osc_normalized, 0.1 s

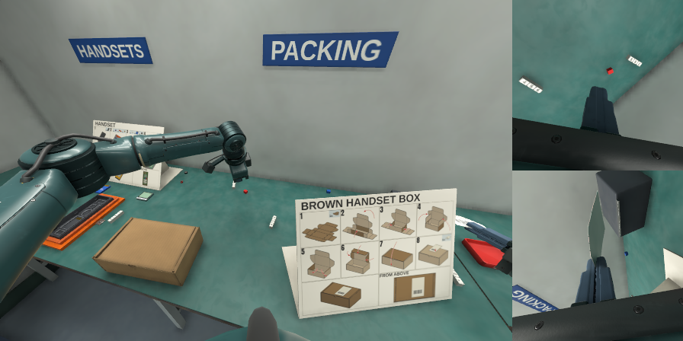R 429 -581 156, 96 21 -20, -22 8 -97, 0. L 601 78 181, 38 0 -92, 87 34 36, 0. Base. Camera 118 3 549, 82 2 -57, 3 -100 0

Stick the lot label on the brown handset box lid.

[-0.161, -0.035, 0.002, 0.000, 0.000, 0.000, 1.00, 0.000, 0.000, 0.000, 0.000, 0.000, 0.000, 1.00, 0.000, 0.000, 0.000]
